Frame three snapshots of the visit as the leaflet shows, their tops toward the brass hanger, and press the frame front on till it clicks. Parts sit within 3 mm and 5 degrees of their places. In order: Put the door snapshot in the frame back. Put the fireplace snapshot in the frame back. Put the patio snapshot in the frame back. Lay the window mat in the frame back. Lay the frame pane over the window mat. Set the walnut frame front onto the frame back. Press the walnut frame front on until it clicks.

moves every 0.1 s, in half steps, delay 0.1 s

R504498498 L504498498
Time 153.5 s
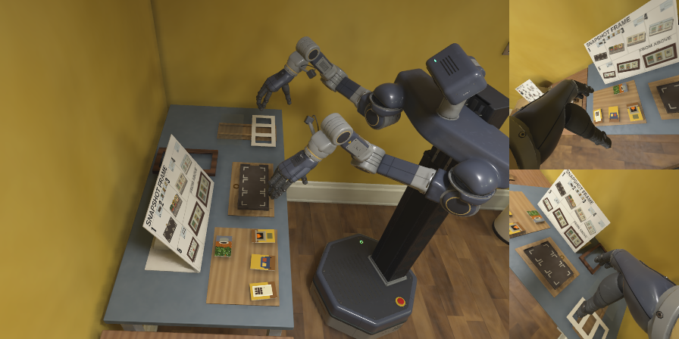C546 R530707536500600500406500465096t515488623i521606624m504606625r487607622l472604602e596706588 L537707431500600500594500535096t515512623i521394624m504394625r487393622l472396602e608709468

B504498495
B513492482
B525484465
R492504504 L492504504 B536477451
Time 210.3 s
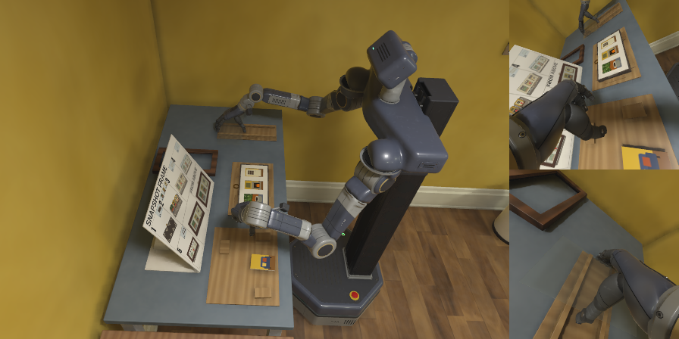C546 R484786591499600494400499501096t515480619i521612621m504613622r487610620l472607600e586752599 L508764435500600500535501406039t515490625i515416626m506456574r490459566l478461559e570763419

Rt500505501i500495502m500499499r500497501
Rt500505502i500495502m500497501l500498501
Rr500497501
R502500498500500500500
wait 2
R502496500
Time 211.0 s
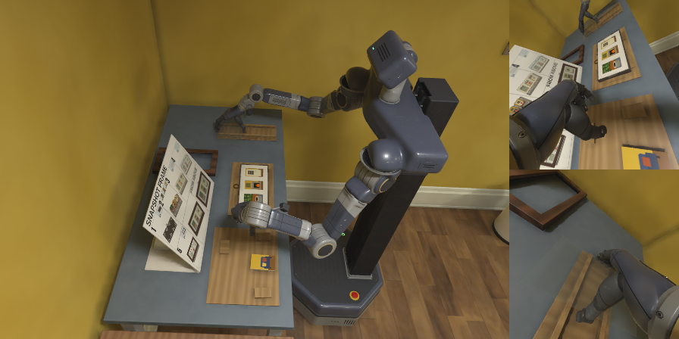C546 R484786591499600494400499501096t515482619i521611621m504612622r487609621l472604602e587752598 L508764435500600500535501406039t515490625i515416626m506456574r490459566l478461559e570763419

R502492500
R500484498
R500476498
R502472500
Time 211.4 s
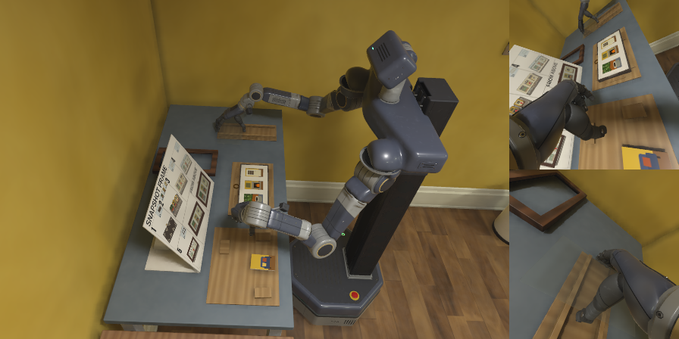C546 R484784591500600494400500501096t516482619i521611621m504610622r487609621l472604602e586751599 L508764435500600500535500406039t515490625i515416626m506456574r490459566l478461559e570763419

R502472500
R502480500
R502492498
Rt498504501r501497501
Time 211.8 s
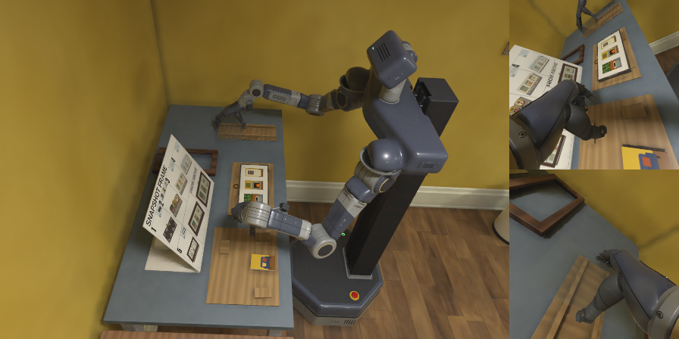C546 R484781591499600494400499501096t516482619i521611621m504610622r487609621l472604602e586750600 L508764435500600500535500406039t515490625i515416626m506456574r490459566l478461559e570763419

hold
R504496498
R510490492
R520486484
R536484469
R549484453
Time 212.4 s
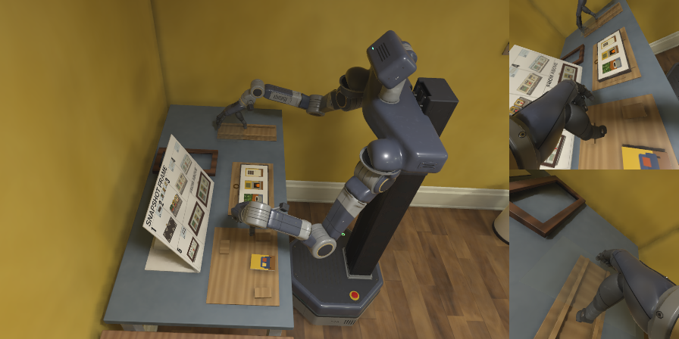C546 R487779588499600494400499501096t515482619i521611621m504610622r488609621l472604602e588752599 L508764435500600500535500406039t515490625i515416626m506456574r490459566l478461559e570763419

R557484439e532522487
R561486425e530524484
R553490415e520524478
R543494407e504522476
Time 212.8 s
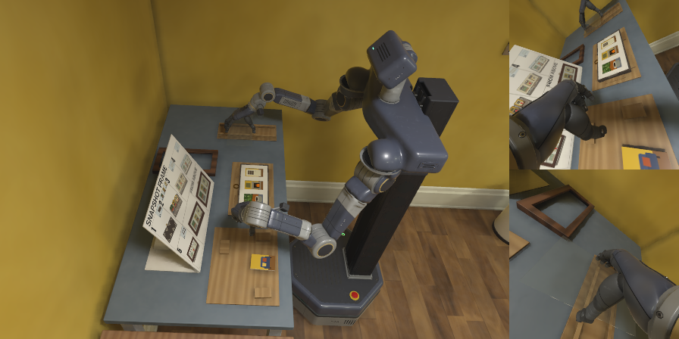C546 R499776574499600494400499501096t515482619i521611621m504610622r488609621l472604602e595758595 L508764435500600500535500406039t515490625i515416626m506456574r490459566l478461559e570763419

R534496401e492518476
R528496400e482514476
R522496400e472510474
R518498400e464508475
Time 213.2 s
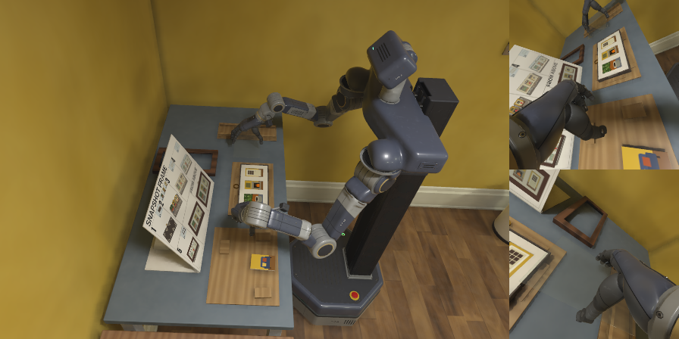C546 R505776556499600494400499501096t515482619i521611621m504610622r488609621l472604602e594761591 L508764435500600500535500406039t515490625i515416626m506456574r490459566l478461559e570763419

R516498398e456506475
R514498398500498500500e448502473
R514498398e443498469
R514500400e441496465
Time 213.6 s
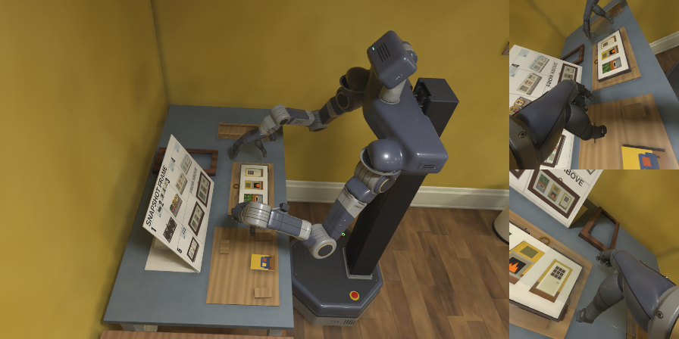C546 R509776531499600494400499501096t515482619i521611621m504610622r488609621l472604602e582762583 L508764435500600500535500406039t515490625i515416626m506456574r490459566l478461559e570763419

R514500400e439494459
R512500402e439490453
R511502410e445490453
R511506422e455492457
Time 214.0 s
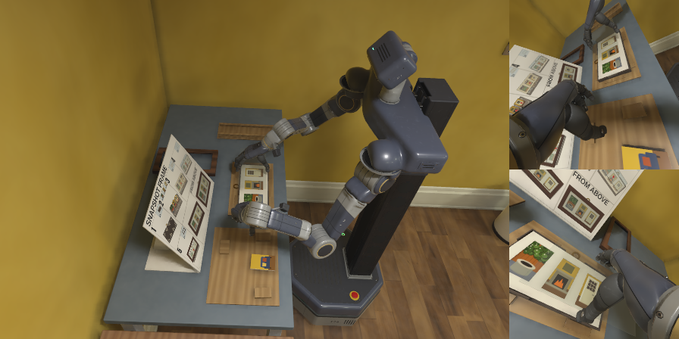C546 R511776509499600495400499500096t515482619i521611621m504610622r488609621l472604602e569761573 L508764435500600500535501406039t515490625i515416626m506456574r490459566l478461559e570763419

R509508444e469494466
R505508464t500503501i500494502r500497501
R504504482
hold
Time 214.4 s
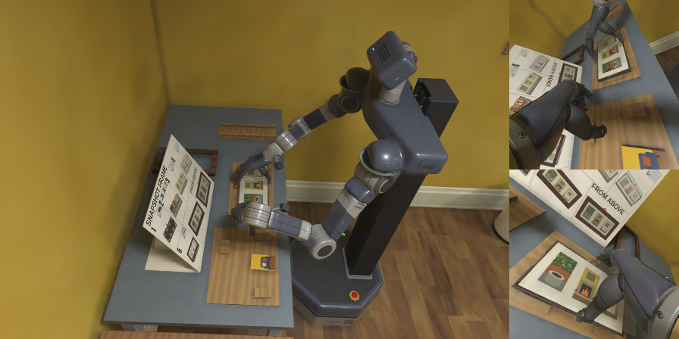C546 R513778498499600495400499500096t516482619i521611621m504610622r488609621l472604602e565760568 L508764435500600501535501406039t515490625i515416626m506456574r490459566l478461559e570763419

hold
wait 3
R502498502
hold
hold
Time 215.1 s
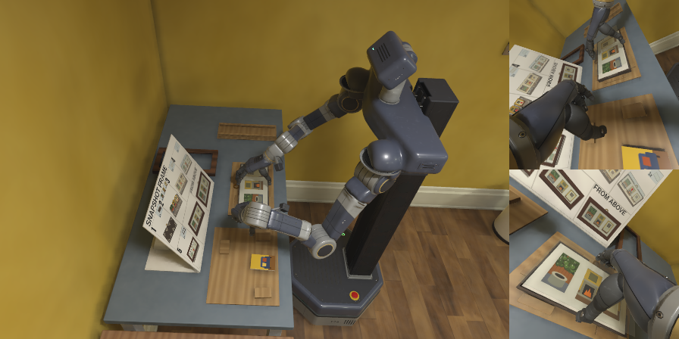C546 R513778498499600494400499500096t516482619i521610621m504610622r487609621l472604602e565760568 L508764435500600501535501406039t515490625i515416626m506456574r490459566l478461559e570763419

R502498502
hold
R502500502
R504508502
R504518502502500500500
R502520502
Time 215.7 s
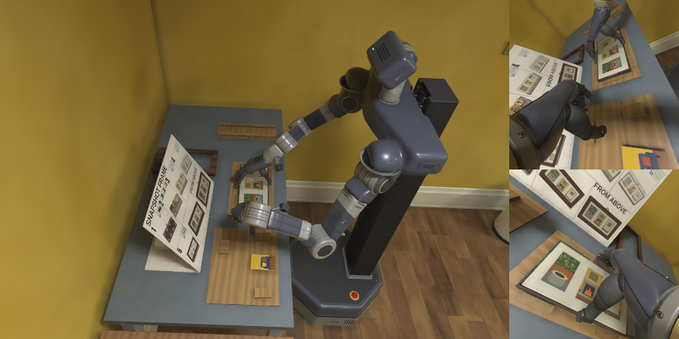C546 R513780498499600495400500500096t516482619i521610621m504610622r487609621l472604602e566761568 L508764435500600501535501406039t515490625i515416626m506456574r490459566l478461559e570763419

R502516502
R502512502t498504501
R502506502
hold
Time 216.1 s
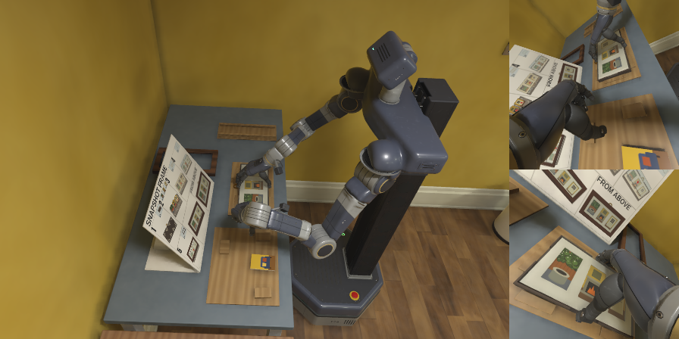C546 R513783498500600495400500500096t515482619i521610621m504610622r487609621l472604602e568762569 L508764435500600501535501406039t515490625i515416626m506456574r490459566l478461559e570763419

R502500500t499503501i500496502r500498500
Rt500501500i500499500r500499500
Rt500499500i500501500m500501500r500501500l500501499
Rt500498499i500502499m500502499r500502499l500502498
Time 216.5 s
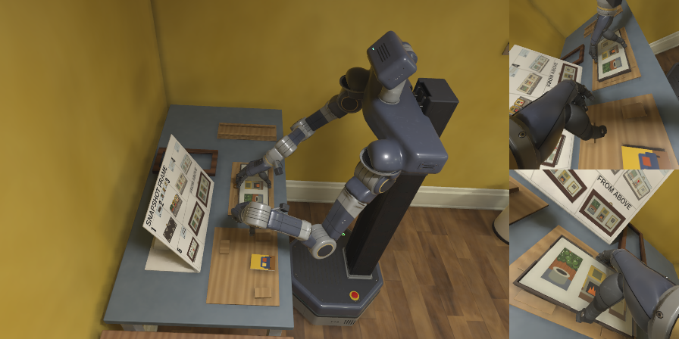C546 R513784498499600495400499500096t515481619i521611621m504611622r487610621l472604602e568762569 L508764435500600501535501406039t515490625i515416626m506456574r490459566l478461559e570763419

Rt498497498i500502498m500503498r500503499l500503498
Rt500498498
Rt500499499i500503498m500503498r500506496l500506496
Rt501499500r500505496l500506496
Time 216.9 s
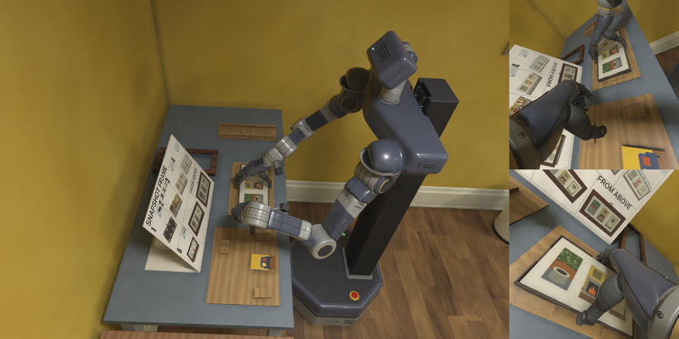C546 R513784498499600495400499500096t515479617i521614619m504614620r487614619l472608599e568762569 L508764435500600501535501406039t515490625i515416626m506456574r490459566l478461559e570763419

Rm500502499
Rl500503498
Rm500501500
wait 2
R502480504
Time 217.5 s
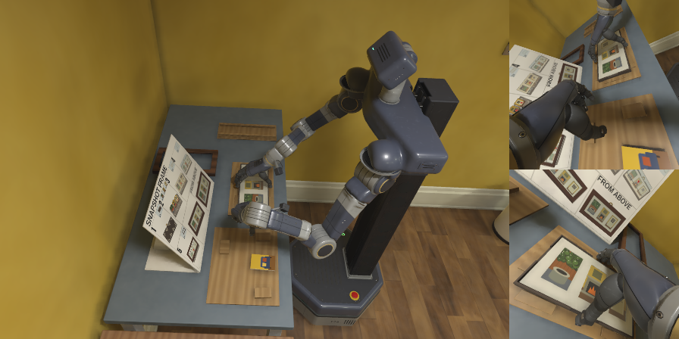C546 R513784498499600495400499500096t515478618i521615619m504616619r487617616l471614595e568762569 L508764435500600501535501406039t515490625i515416626m506456574r490459566l478461559e570763419

R502462510
R505460536
R507466566502500500500t500504502i500497502m500497502r500495503l500496503e521496540 L502498504t500497500i500504500
R507472592t500504501i500499500m501500500e539500553 L502498520500494500500t500496500e506502498
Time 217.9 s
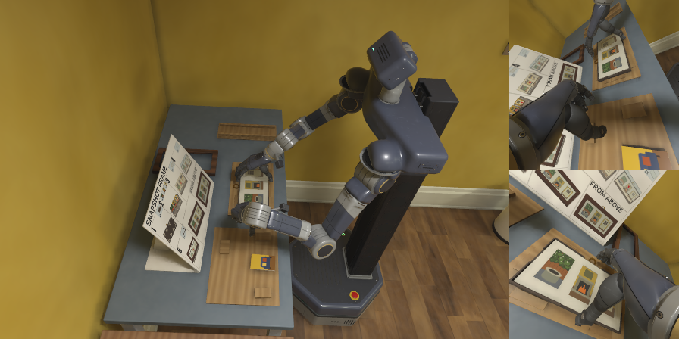C546 R513776506499600496400499500096t515478618i521615619m504616620r487616616l471613596e569761573 L508764435500600501535501406038t515490625i515416626m506456574r490459566l478461559e570763419

R510478604t500507502i500497501m500499500e555506553 L501498540502488502500i500505500e512506498
R512484606502500500500t500499499i500499500e565508549 L497500562504482502500t500496500i500505500e516510500
R512486606t500501501i500498502m500499501e569506543 L495500578504478502500i500505500e514512512
R510488606502500500500t500504502i500497502m500498501e569504537 L493500592504474502500t500497500e512514528
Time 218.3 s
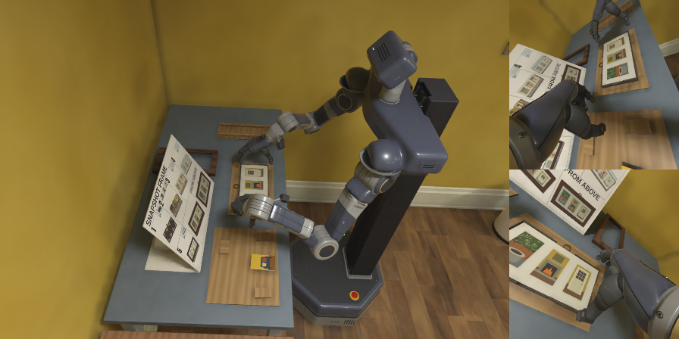C546 R515772526499600496400499500096t515482619i521612620m504615620r487613619l471610598e579762581 L507764445499600502545502411031t515486625i515422626m506456574r490459566l478461559e572764419

R510490606502502500500t500505502e567500533 L494502602506470504500t501500500e511516538
R510492608t500499500i500501500m500498502 L492500606506470504500t500497500i500504500m500500499r500500499l500500499
R510492608504500500500t500499500i500499500m500501500 L492500606504470504500i500501500m500500501r500501500l501500500
R510492606t500496499i500501499m500499501 L492502604504470506500t500498500m500500501
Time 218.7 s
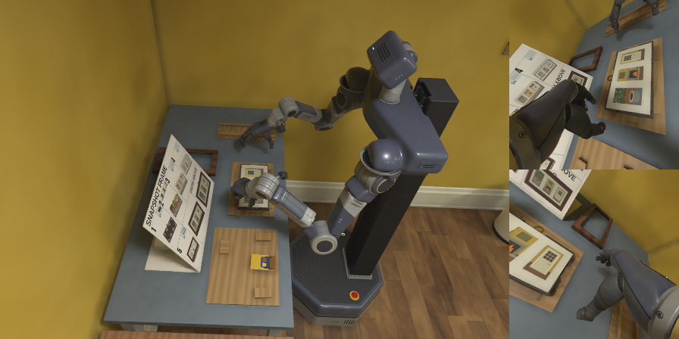C546 R517770552499600498400499501096t515484620i521611621m504613621r487612619l471610598e598763589 L504765470496600505565506424026t515483625i515426626m506456574r490460565l479461559e574767428

R510494606e550490521 L490502602506468506500i500498500m500500501r500500501l500500501
R510494606502502500500m500499501e546486521 L488502602506468506500i500499500
R510494604i500501500e540484519 L486500604504470506500
R510496596502500500500e532486517 L484502604504470506500e475490548
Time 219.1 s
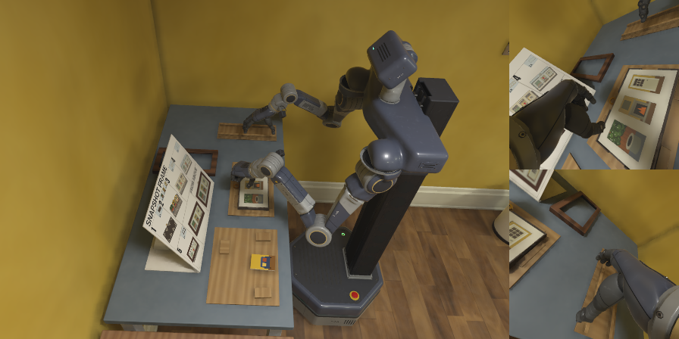C546 R518769572499600499400499501096t515482620i521611620m504612622r487612619l471610598e606761593 L501765490491599507579511439026t515482625i515425626m506457575r490460566l478461560e573768434

R507496584e522488516 L480502602504468506500
R507496564502500500500e514490512 L476502600504468506500
R505496544e510492508 L472504598502470506500
R504498520e504496504 L466506595502470508500
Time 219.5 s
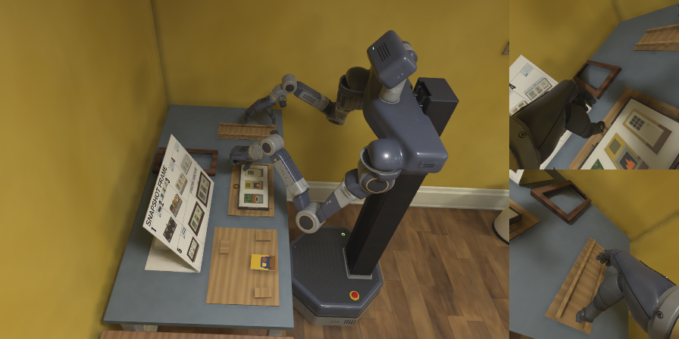C546 R520769590499600500400499501096t515482620i521612621m504612622r487612619l471610598e612758596 L495766516486599506591516462026t515482625i515425626m506456575r490460566l478461560e563763448

R502498504e502498504 L453506589502468508500
L433510569502468506500
L417514545502470506500
L416522525502472506500
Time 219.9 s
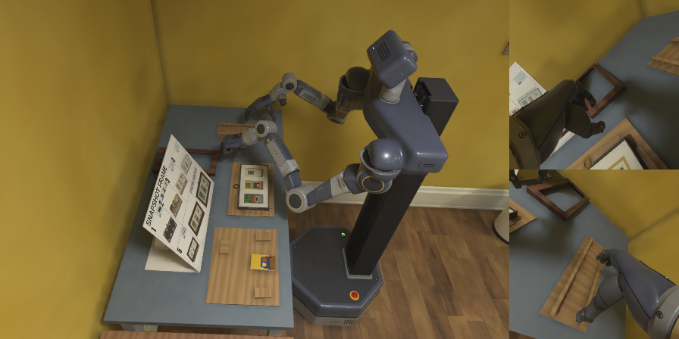C546 R520769591499600500400499501096t515482620i521612621m504612622r487612619l471610598e612758597 L481769532480598503596520483026t515482625i515425626m506456575r490460566l478461560e555753462

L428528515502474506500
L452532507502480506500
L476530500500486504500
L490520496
